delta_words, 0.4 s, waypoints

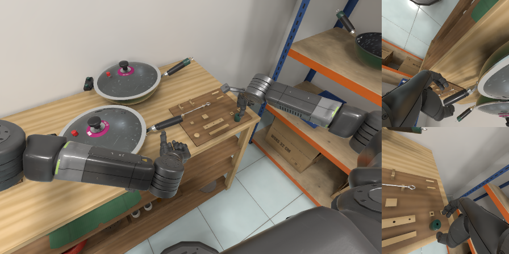R 209 559 563, 0 100 0, 16 0 99, 44, tips 15 17 124, 24 76 125, 7 76 125, -10 40 66, -21 39 59. L -77 510 371, -23 8 97, -36 -93 -1, 45, tips 15 -17 124, 24 -77 125, 7 -77 125, -10 -40 66, -22 -39 60. Base. Head -22 50. Camera 633, 0 77 64, 100 0 0

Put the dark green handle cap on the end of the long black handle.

R left 1 open 1t500500500i500500500m500501500r500500500l501500500 L left 7 down 23 away 43 tipaway 1 cw 3 tipleft 3 open 1t500500500i500501500m500500500r500500500l500500500 B500500500
